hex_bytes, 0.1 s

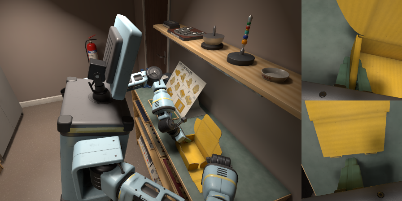R 255 836 477, 0 100 0, 94 0 35, 0. L 201 825 807, 66 73 18, 24 2 -97, 9. Base. Camera 848, -2 55 83, 100 3 0

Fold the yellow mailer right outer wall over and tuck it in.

8348217E78038037F2FF57FB802804800800800FD8800800800
